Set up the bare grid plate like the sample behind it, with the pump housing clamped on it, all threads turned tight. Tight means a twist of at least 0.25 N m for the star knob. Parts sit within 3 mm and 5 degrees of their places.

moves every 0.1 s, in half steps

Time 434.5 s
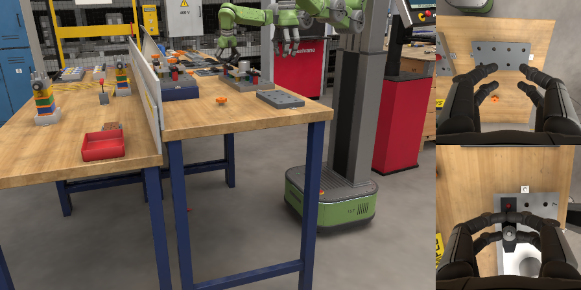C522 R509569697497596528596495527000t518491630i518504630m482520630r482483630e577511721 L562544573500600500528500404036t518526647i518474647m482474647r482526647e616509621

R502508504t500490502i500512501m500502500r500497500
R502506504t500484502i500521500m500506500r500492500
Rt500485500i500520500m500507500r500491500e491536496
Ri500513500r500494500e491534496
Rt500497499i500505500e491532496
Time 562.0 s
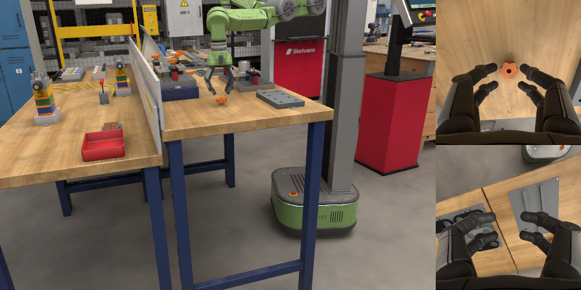C522 R511543794500600501501501400037t519474631i518526631m482526631r482474631e578506763 L500576573500600500599500514038t518527647i518473647m482473647r482527647e564506616

L506514499500506500500
L504522500
L503528501t500496500i500503500m500503500r500496500
L503530501t500491500i500509500m500509500r500490500
L503526501t500496499i500505499m500505499r500495499
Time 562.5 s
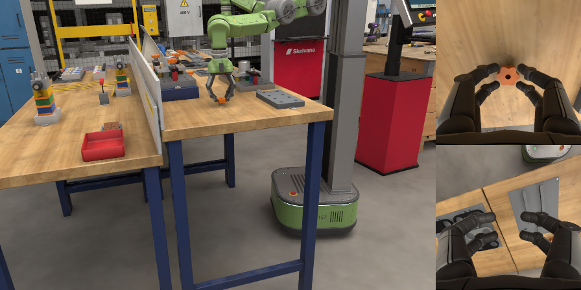C522 R511543794500600501502501400037t519474631i518526631m482526631r482474631e578506763 L501583572500600500599500512027t518521647i518478647m482478647r482521647e564508616

L503514501t500486495i500520493m500520493r500480492
Lt500495500i500504500m500504500r500495500
Lt500500501m500501500r500498500
L503498501t500489495i500518493m500518493r500481492
Lt500477488i500535481m500535481r500465481
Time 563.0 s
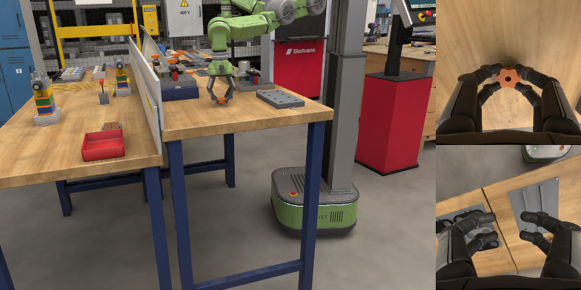C522 R511543794500600501502501400037t519474631i518526631m482526631r482474631e578506763 L501585572500600500599500512018t518517646i518483646m482482646r482517646e564509615

Lt500473485i500538476m500539477r500461476
Li500538476m500539476r500461476
Lt500474485i500539476m500539476r500461475
Lr500460475
Li500539475
hold
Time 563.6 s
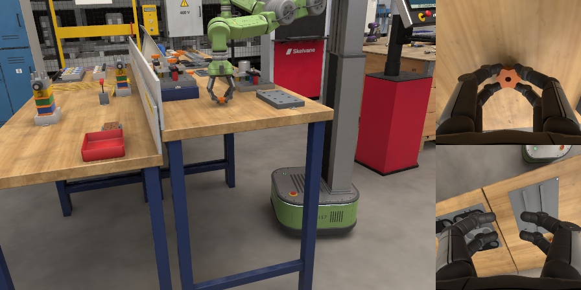C522 R511543794500600501502501400037t519474631i518526631m482526631r482474631e578506763 L501585572500600500599500512016t520515645i518484645m482484645r482516645e564509615

L503496501
hold
hold
hold
L502478504
L502456504
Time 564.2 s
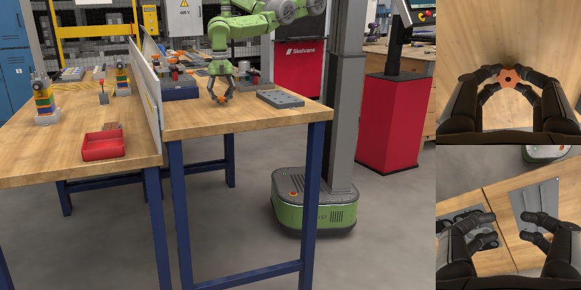C522 R511543794500600501502501400037t519474631i518526631m482526631r482474631e578506763 L501583572500600500599500512016t520515645i518484645m482484645r482516645e564508616

L503448501
L503456501
L503472501
hold
hold
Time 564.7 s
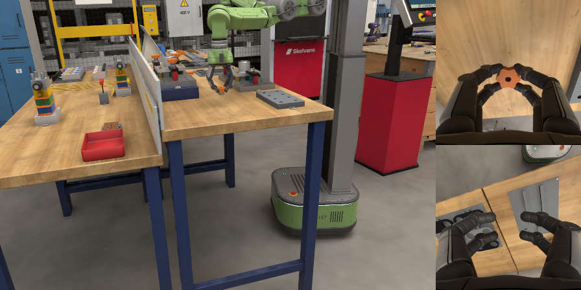C522 R511543794500600501502501400037t519474631i518526631m482526631r482474631e578506763 L501574573500600500599500512016t520515645i518484645m482484645r482516645e565505616

Lt498474486i501539475m501539475r501460474
hold
hold
B500497503
B500489513
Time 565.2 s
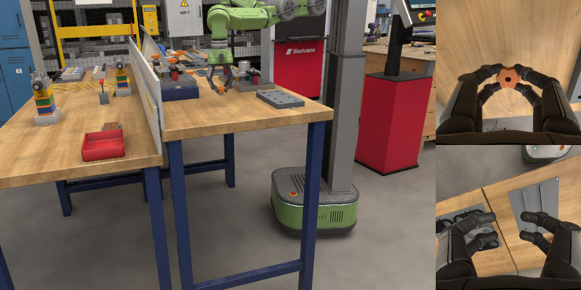C522 R511543793500600501502501400037t519474631i518526631m482526631r482474631e578506763 L501575572500600500599500512016t519515645i518484645m482483645r482516645e565505616

B501478528
B501467543
B502457554
B503449563
Li501539475m501540475r501460475 B504444570
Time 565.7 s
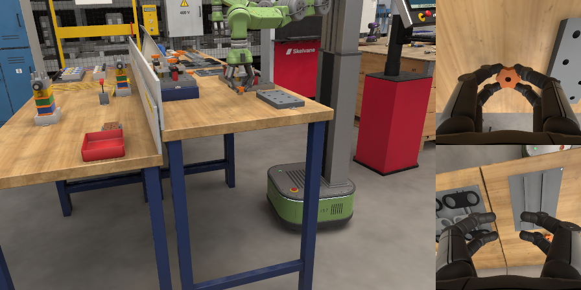C522 R495543791500600501518501402037t519474631i518526631m482526631r482474631e566506772 L522574571500600500596500528016t519515645i518484645m482483645r482516645e578505625

B503442573
B504442574
B504446570
L501500497 B503451563
B502458553
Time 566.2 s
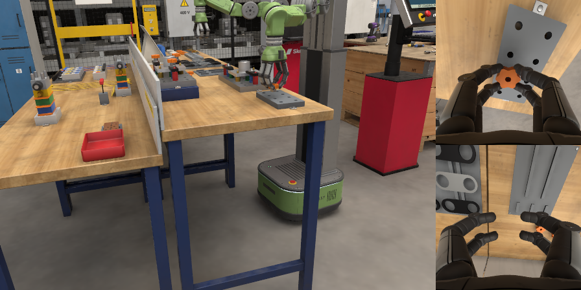C522 R471544782500600500543500410037t519474631i518526631m482526631r482474631e545506782 L554574577500600500585500552016t519515645i518484645m482483645r482516645e594505643

B502467542
B501479528
B500490513
Lt499475487i501539475m501540475r501460475
Li501539475m501540475r501460475
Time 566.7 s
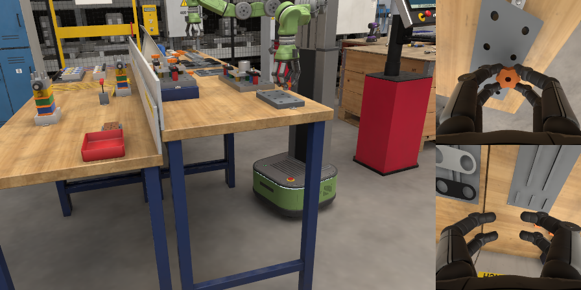C522 R464544778500600500551500414037t519474631i518526631m482526631r482474631e537506784 L565574581500600500580500560016t519516645i518484645m482483645r482516645e599505650

Li501539475m501540475r501460475
Li501539475m501540475r501460475
Li501539475m501540475r501460475
Li501539475m501540475r501460475
Li501539475m501540475r501460475
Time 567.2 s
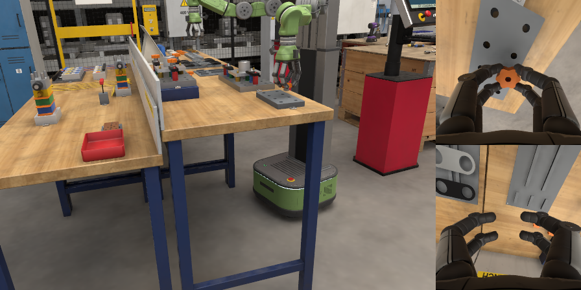C522 R464543777500600500551501414037t519474631i518526631m482526631r482474631e537506784 L565574580500600500580500560016t519516645i518484645m482483645r482516645e599505650

Li501539475m501540475r501460475
Li501539475m501540475r501460475
L503498501i501539475m501540475r501460475
L502482504500498500500i501539475m501540475r501460475
L497462508500496500500i501539475m501540475r501460475
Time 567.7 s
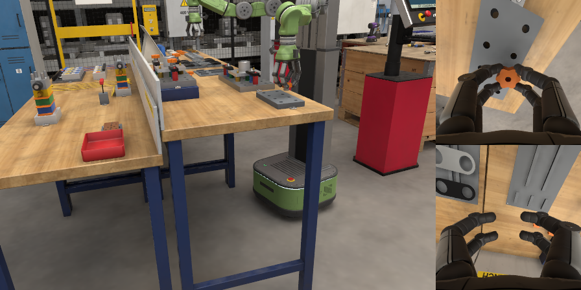C522 R464543777500600500551501414037t519474631i518526631m482526631r482474631e537506784 L565573580500600500580500560016t519516645i518484645m482483645r482516645e599505650

L492446524500486500500i501539475m501540475r501460475
L484442544500472500500i501539475m501540475r501460475
L474454567500456500500i501539475m501540475r501460475
L464472588500442500500i501539475m501540475r501460475
L460484601502432499500i501539475m501540475r501460475
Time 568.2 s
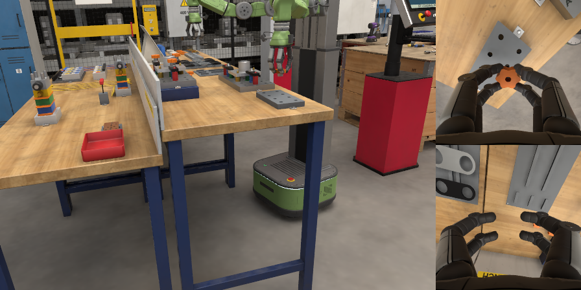C522 R464543777500600501551501414037t519474631i518526631m482526631r482474631e537506784 L559562593500600499558501582016t519516645i518484645m482483645r482516645e599501660

L459486604503428501500i501539475m501540475r501460475e501504564
L459488604503428501500i501539475m502540475r502460475e503516559
L459490604502428499500i502539475m502540475r502460475
L459488604502428499500i502539475m502540475r502460475
L458488602501428502500i502539475m502540475r502460475
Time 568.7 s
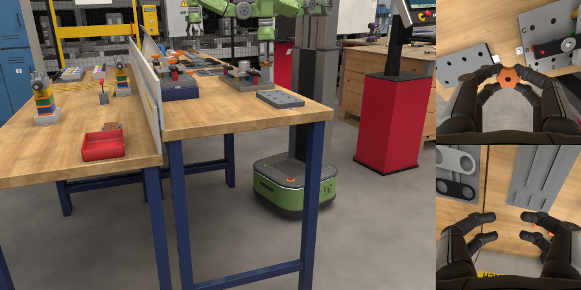C522 R464543777500600500551501414037t519474631i518526631m482526631r482474631e537506784 L548558620501600499496501600016t519516645i518484645m482483645r482516645e601501677

L457490605501428502500i502539475m502540475r502460475
L459490604503428501500i502539475m502540475r502460475
L464494592503436501500i502539475m502540475r502460475
L469502576503446501500i502539475m502540475r502460475
L480512548502466499500i502539475m502540475r502460475
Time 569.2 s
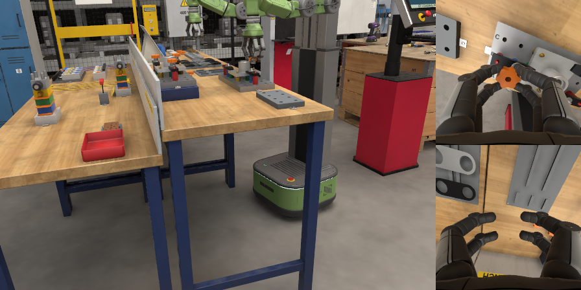C522 R464543778500600500551500414037t519474631i518526631m482526631r482474631e537506784 L537557645500600499440501580016t519516645i518484645m482483645r482516645e602505687

L493518522502486499500i502539475m502540475r502460475
L502516504i502540475m502540475r502460475
L503510501i502540475m502540475r502460475
L503506501501500502500i502540474m502540474r502460475
Li502539474m502540474r502460475
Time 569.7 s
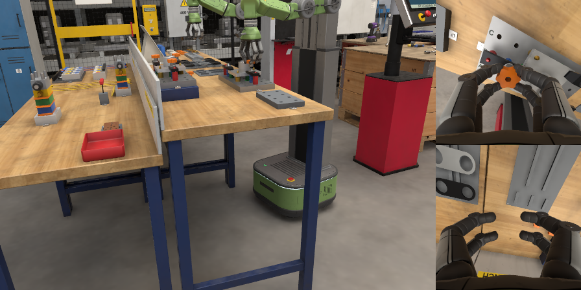C522 R464543777500600500551500414037t519474631i518526631m482526631r482474631e537506784 L536560648500600500435500576016t519516645i518484645m482483645r482516645e602506688

Li502539475m502540475r502460475
L503500501i502539475m502540475r502460475
Li502539475m502540475r502460475
Li502539475m502540475r502460475
Li502539475m502540475r502460475
Li502539475m502540475r502460475
Li502539474m502540474r502460475
Li502539474m502540474r502460475
L502500499i502539475m502540475r502460475
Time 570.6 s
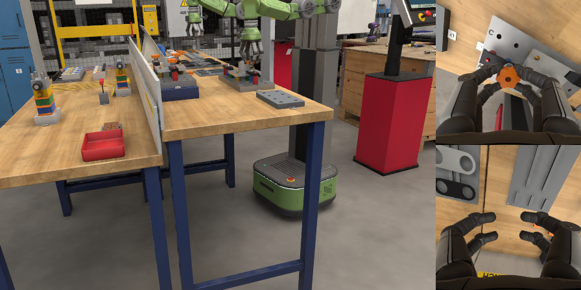C522 R464543778500600500551500414037t519474631i518526631m482526631r482474631e537506784 L536561648500600500435500576016t519516645i518484645m482483645r482516645e602506688

L504500498i502539475m502540475r502460475
Li502539475m502540475r502460475
Li502539475m502540475r502460475
Li502539475m502540475r502460475
Li502539474m502540474r502460475
L503500501i502539474m502540474r502460475
L503504501i502539475m502540475r502460475
L504506503i502539475m502540475r502460475e497510499
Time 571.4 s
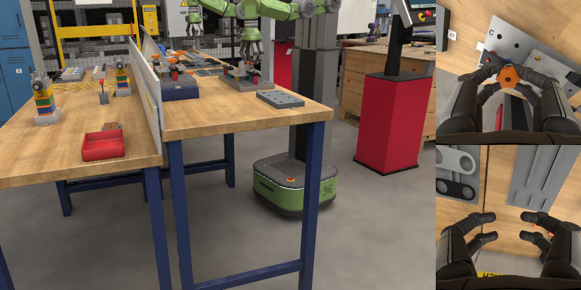C522 R464543778500600500551500414037t519474631i518526631m482526631r482474631e537506784 L536561648500600500435500576016t519516645i518484645m482483645r482516645e602507688

L504506503i502539474m502540474r502460475
L503508501i502539474m502540474r502460475
L502508499i502539474m502540474r502460475
L502506499i502539475m502540475r502460475
L502502499i502539475m502539475r502460475
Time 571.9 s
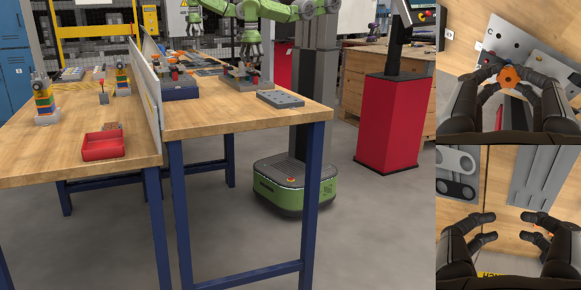C522 R464543778500600500551500414037t519474631i518526631m482526631r482474631e537506784 L536563648500600500435500576016t519516645i518484645m482484645r482516645e602508688

Li502539475m502540475r502460475
Li502539475m502540475r502460475
Li502539475m502540475r502460475
L502502499500516500500i502539475m502540475r502460475
L502502499500560500500i502539475m502540475r502460475
L502502499500598500500i502539475m502540475r502460475
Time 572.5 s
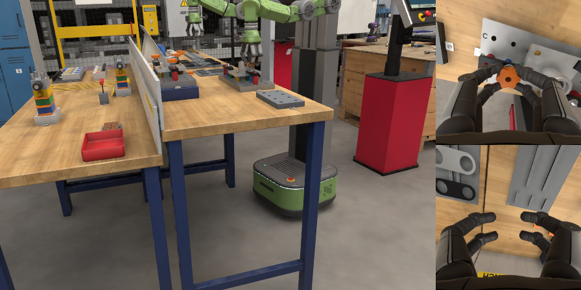C522 R464543778500600500551500414037t519474631i518526631m482526631r482474631e537506784 L536563648500600500459500591016t519516645i518484645m482484645r482516645e602509688

L502502499500614500500i502539475m502539475r502460475
L502502499500616500500i502539475m502539475r502460475
L502502499500616500500i502539475m502539475r502460475
L502502499500616500500i502539475m502539475r502460475
L502502499500616500500i502539475m502539475r502460475
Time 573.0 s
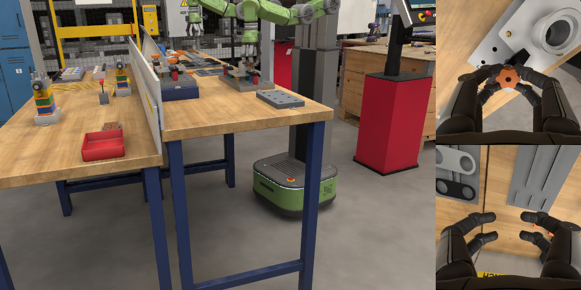C522 R464543778500600500551500414037t519474631i518526631m482526631r482474631e537506784 L536563648500600500559500581016t519516645i518484645m482484645r482516645e601513688

L502502499501616502500i502539475m502539475r502460475
L502502499501616502500i502539475m502539475r502460475
L502502499500616500500i502539475m502539475r502460475
L501502497500616500500i502539475m502539475r502460475
L501502497500618500500i502539475m502539475r502460475
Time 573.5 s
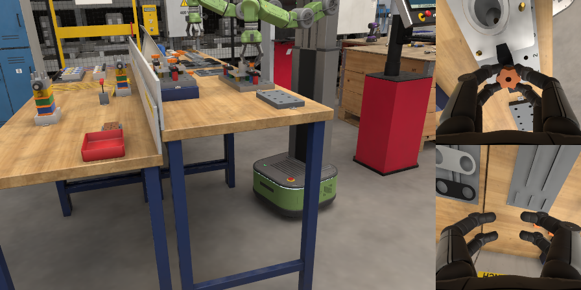C522 R464543778500600500551500414037t519474631i518526631m482526631r482474631e537506784 L537563648500600500599500488016t519516645i518484645m482484645r482516645e601518688

L502502499500616500500i502539475m502539475r502460475
L502502499500616500500i502539475m502539475r502460475
L501502497500616500500i502539475m502539475r502460475
L502502499500616500500i502539475m502539475r502460475
L502502499500616500500i502539475m503539475r503460475e497506499
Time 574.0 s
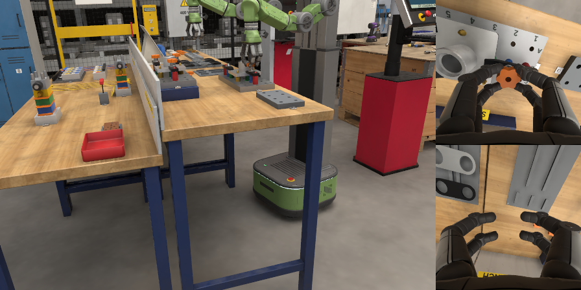C522 R464543778500600500551500414037t519474631i518526631m482526631r482474631e537506784 L537563648500600500538500407016t519516645i518484645m482484645r482516645e600522687

L501502497500616500500i503539475m503539475r503460475
L502502499500616500500i503539475m503539475r503460475e497504499
L502502499500616500500i503539475m503540475r503460475
L502502499500616500500i503539475m503539475r503460475e498502496
L502502499500616500500i503539474m503539475r503460475e500496500
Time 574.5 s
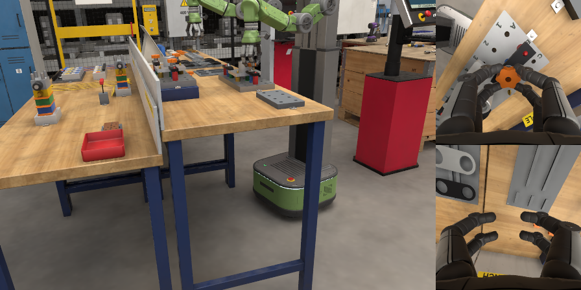C522 R464543778500600500551500414037t519474631i518526631m482526631r482474631e537506784 L537563648500600500437500422016t519516645i518484645m482484645r482516645e599523687

L502502499500614500500i503539474m503539475r503460475
L502502499500614500500i503539474m503539475r503460475
L502502499500616500500i503539475m503539475r503460475
L502502499500614500500t499484493i502526487m502526487r502474487
L502502499500614500500t500497499i500505499m500505499r500495499
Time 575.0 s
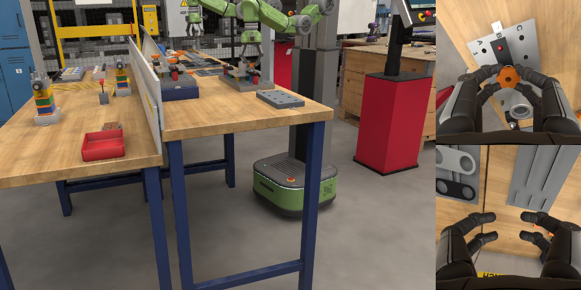C522 R464543778500600500551500414037t519474631i518526631m482526631r482474631e537506784 L536564648500600500401500516017t519516645i518484645m482483645r482516645e599526686

L502502499500598500500t500501500i500499500m500499500r500501500
L502502499500556500500t500501500i500499500m500499500r500501500
Lt500502500i500499500m500499500r500501500
Lt500502500i500499500m500499500r500501500
Lt500507500i500495500m500494500r500506500
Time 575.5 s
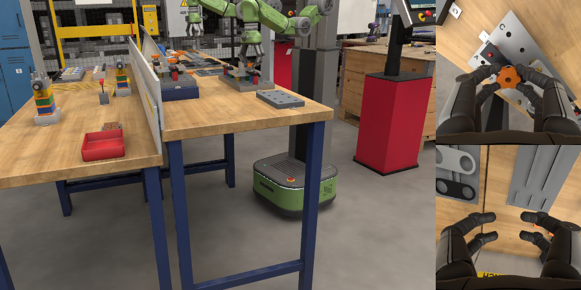C522 R464544778500600500551500414037t519474631i518526631m482526631r482474631e537506784 L536564648500600500413500549023t519519645i518480646m482480645r482520646e598527686

Lt500506501i500493501m500493501r500508501
Lt500505501m500493501
Rt500499501i500501501m500501501r500499501 Lm500497501r500503501
Rt500493506i500509508m500509508r500491508
Rt500478515i500525516m500525516r500474516 Lt500501500
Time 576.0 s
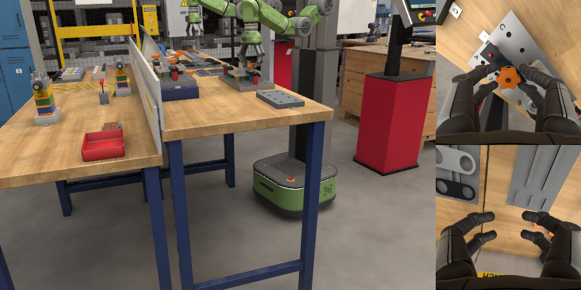C522 R464543778500600500551500414048t519469635i518532636m482532636r482468636e537506784 L536564648500600500413500549035t519525646i518474646m482473647r482527647e598528686

Rt500462515i500538514m500538514r500462514
Rt500467508i500532507m500532507r500468507
Rt500477501m500518501
Rt500488499i500509500m500509500r500491500
Ri500506499m500506499r500494499
hold
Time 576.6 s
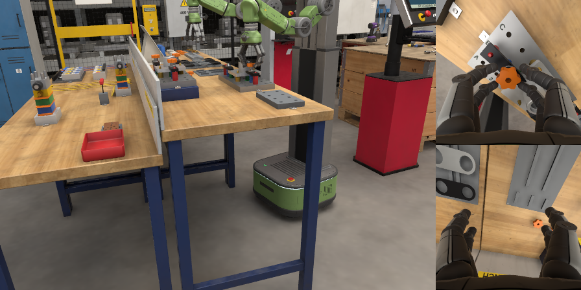C522 R464543778500600500551500414126t519426647i518573647m482572647r482428647e537506784 L536564648500600500413500549036t519526646i518474646m482473647r482527647e598528686

R501504493500496500500t500508500i500496500m500495500r500505500 L503490501
R498520474500486500500t500513500i500489500m500489500r500511500 L503466501
R492538450500474500500i500488500m500488500r500512500 L504448495500492500500
R488556423500460500500t500508499i500490499m500489499r500511499 L512448487500474500500
R486570406500450500500t500506500i500490500m500489500r500511500 L519460477500452500500
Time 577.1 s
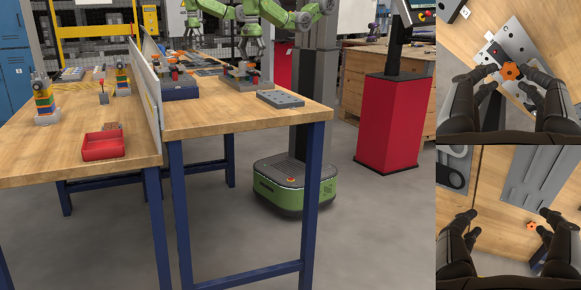C522 R462551768500600501566500425105t519439647i518560647m482560647r482440647e535510780 L537555647500600500409500541036t519526646i518474646m482473647r482527647e598521685

R484576398498448501500t500505500i500489500m500488500r500512500 L527476468500436500500
R483576396498448501500t500505500i500488500m500488500r500512500 L528486463500426500500
R483572401499448503500t500507500i500489500m500488500r500512500 L530488462500422500500
R486564415499454503500t500508500i500489500m500488500r500512500 L530488462500422500500
R493546443496468502500t500508500i500488500m500488500r500512500 L531488464500422500500
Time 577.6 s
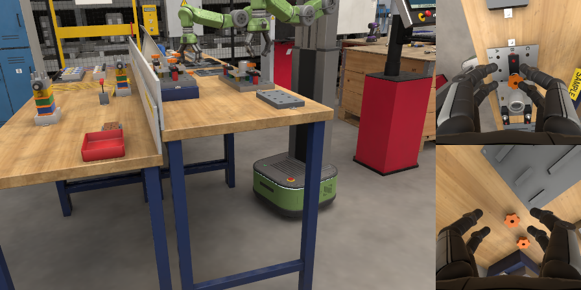C522 R457571742501600501593500463078t519450647i518544647m482542647r482458647e528516769 L544551637500600500403500476036t519526646i518474646m482473647r482527647e601514683

R497526468496482502500t500509500i500488500m500488500r500512500 L531488464500422500500
R499514485498492501500t500509500i500488500m500489500r500511500 L532488466500422500500
R500506491499496503500t500509500i500495500m500495500r500505500 L530488467500424500500
R500504496499496503500t500511500i500495500m500496500r500504500 L529490465499424498500
R501502497t500512500i500496500 L528490463499422498500
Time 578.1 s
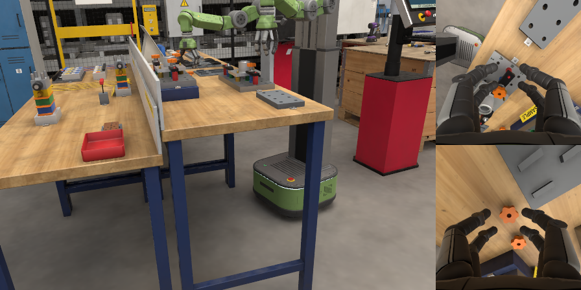C522 R456576736500600500596500472050t519464647i518530647m482529647r482471647e527517767 L552548627500600500443500418036t519526646i518474646m482473647r482527647e603508680

Rt500503500i500492499m500493499r500507499 L530488462500422500500e502490481
Rt500501500i500498500m500499500r500501500e495486498 L530488462500424500500e499496480
Rt500503500 L528488463500422500500e501494479
L529488465499422498500e501492479
Ri500501500 L529488465497424499500
